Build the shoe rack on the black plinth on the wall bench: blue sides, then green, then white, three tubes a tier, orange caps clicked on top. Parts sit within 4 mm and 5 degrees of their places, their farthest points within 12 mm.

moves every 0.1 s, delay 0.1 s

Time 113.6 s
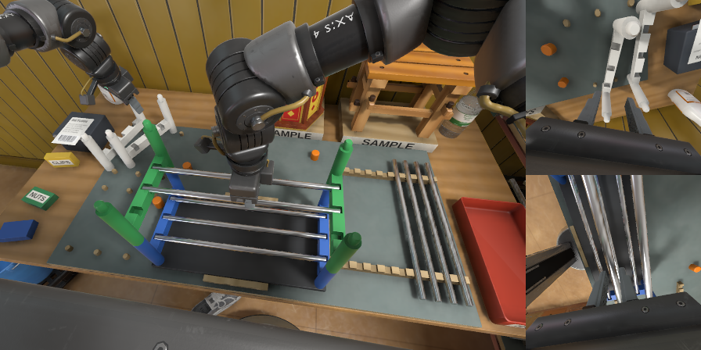C554 R494616319501600501514499599020e547517315 L402627406502596528418485556044e389543328 E509554

R525456500500510500500e531467490
R540470500500516500500e542478494
R552490502499521500500e551493499
R559506503499524500500e556504502
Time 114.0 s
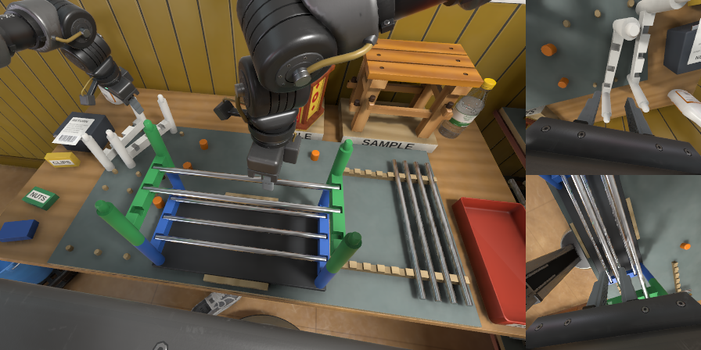C554 R507600319501600501531499595020e560505311 L403627406502596528418485556044e389543329 E509554

R560517502500525500500e555512502
R559520502500524500500e554514499
R558520501500524500500e553516496
R559520501500525500500e553517493
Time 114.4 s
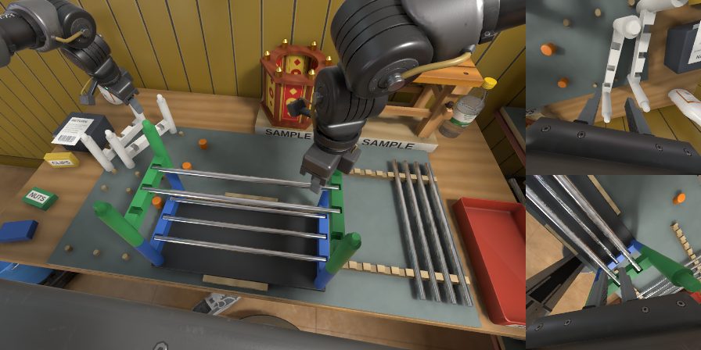C554 R531607320500600500562500578020e583508311 L402627406502596528418485556044e389543328 E509554

R560521501500525500500e552517489
R560521502500524500500
R560521502500524500500
R558520502500524499500
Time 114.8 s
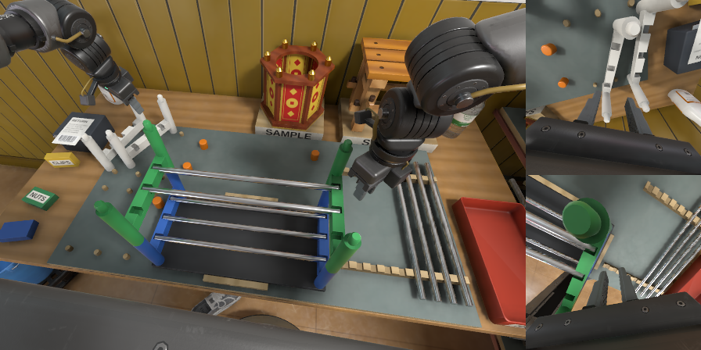C554 R557616321500600500586500551020e606516306 L402627406502596528418485556044e389543328 E509554

R559520501500524499500
R558520501500524500500e541517474
R558524501500524500500e539520473
R555528502501523500500e534528475
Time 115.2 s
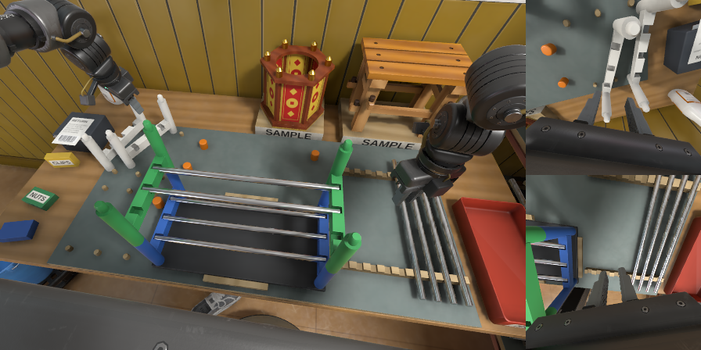C554 R582625322500600500598500518020e625524296 L402627406502596528418485556044e389543329 E509554

R548537502500520500500e530537479
R539545502500516499500e521539486
R527552501500511499500e512545493
R516554500501506499500
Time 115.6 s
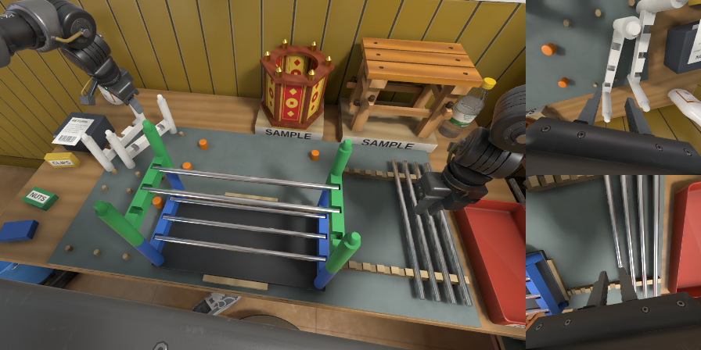C554 R600642322500600499600500490020e637538288 L402627406502596528418485556044e388543329 E509554

R506543500501503500500
R502530500
R499515501
hold
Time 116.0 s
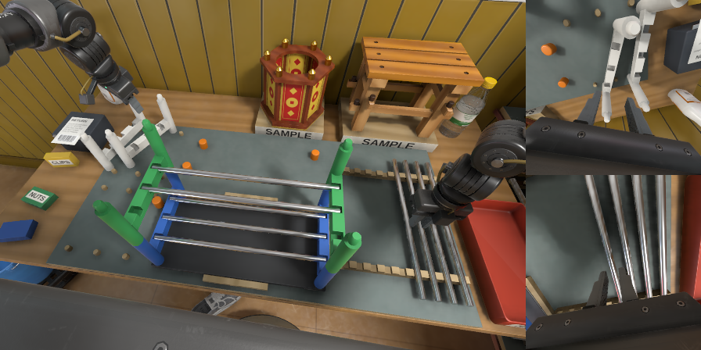C554 R604658322500600500599500486020e639551287 L402626406502596528418485556044e389543328 E509554

hold
hold
hold
R500511499
R499522499
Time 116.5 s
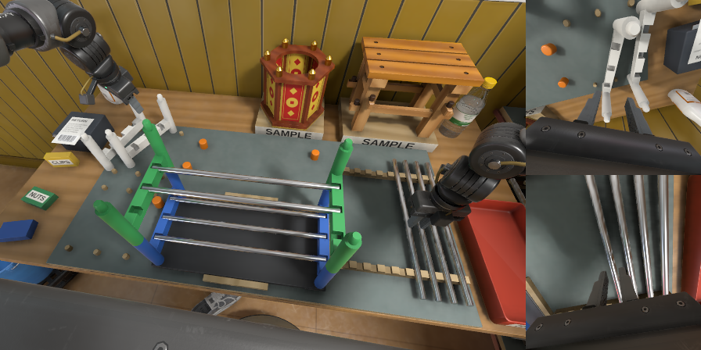C554 R603658322500600500599500486020e638552288 L402626406502596528418485556044e389543328 E509554

R499527499
R500524500
R500515500
hold
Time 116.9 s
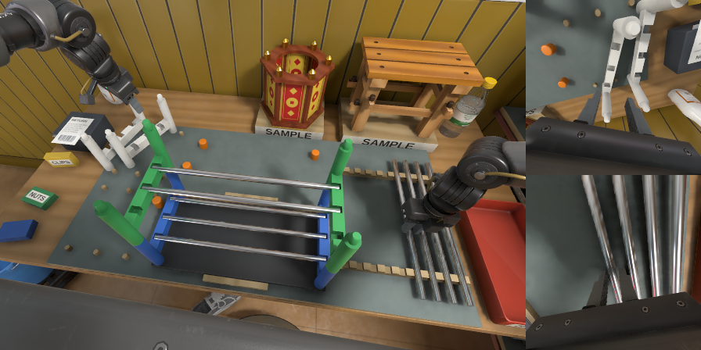C554 R603668322500600500599500486020e637559289 L402626406502596528418485556044e389543328 E509554

hold
R500500499500500500480
R500500500
hold
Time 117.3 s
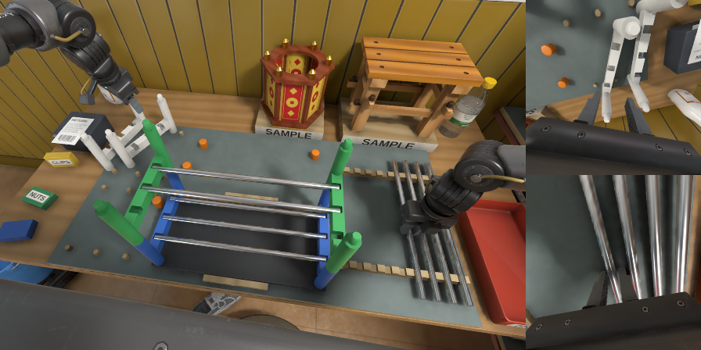C554 R603669322500600500599500486020e636560289 L402626406502596528418485556044e389543329 E509554

hold
hold
hold
R501490500
R501478500
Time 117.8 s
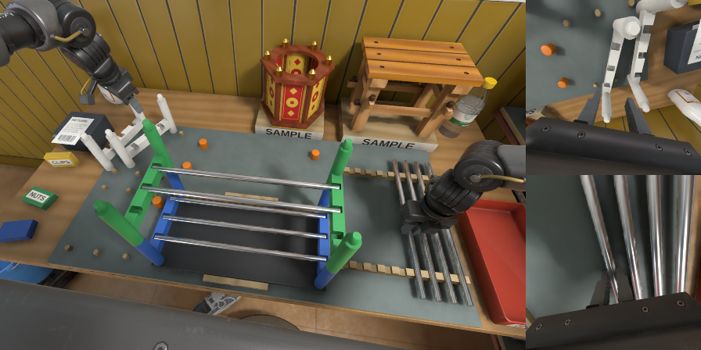C554 R603669322500600500599500486013e636560289 L402626406502596528418485556044e389543328 E509554

R500461500
R499449499e508466494
R499442499e507460492
R499439500
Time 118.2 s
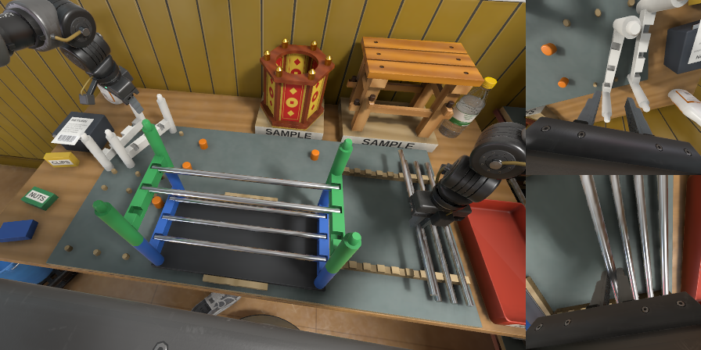C554 R603655322500600500599500486013e639551287 L402627406502596528418485556044e389543328 E509554

R500439500
R500439500
R500438500
R500438500e496455489
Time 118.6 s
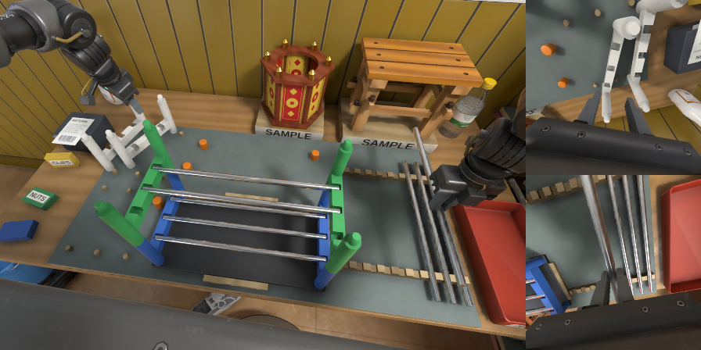C554 R603630322500600501599500486013e642536282 L402627406502596528418485556044e389543328 E509554

R498438500499499500500e493452489
R493440499499497500500e489451489
R482443497500493500500e485455493
R471450495500488499500e478455497
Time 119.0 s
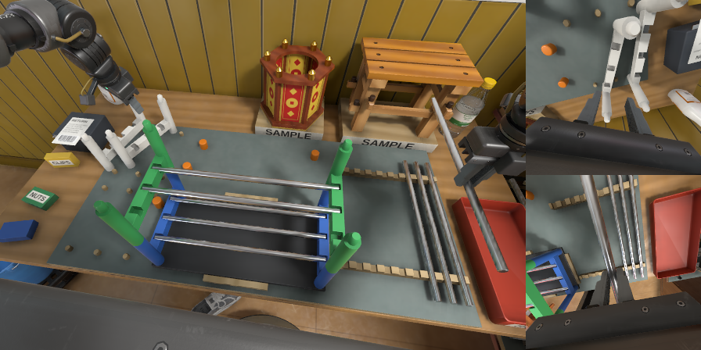C554 R602604322500600500599500488013e639517277 L402627406502596528418485556044e389543329 E509554

R457464493499482499500e471460506
R447477491499478500500e468469513
R442488491499476500500
R440496490500475500500
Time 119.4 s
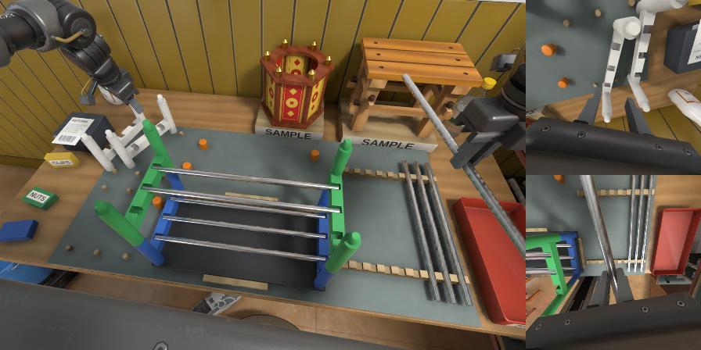C554 R586588319501600500599499512013e628500279 L402627406502596528418485556044e389543329 E509554

R439500490500475500500
R440500490499475500500
R439499490499474500500
R439499490499475500500
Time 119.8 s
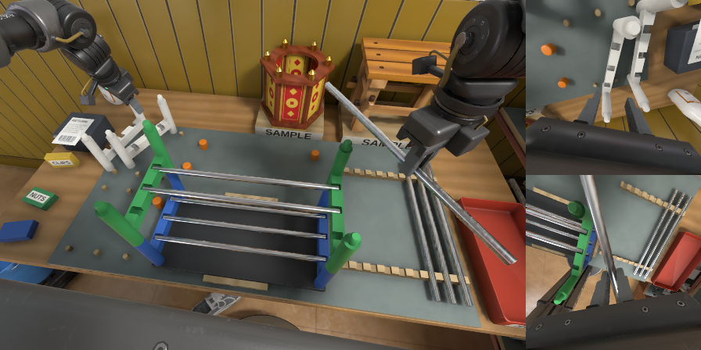C554 R560586315503600500588498547013e611495290 L402627406502596528418485556044e389543328 E509554

R439499489499475500500
R439499489499475500500
R440499490499475500500
R440499490499475501500e444495509
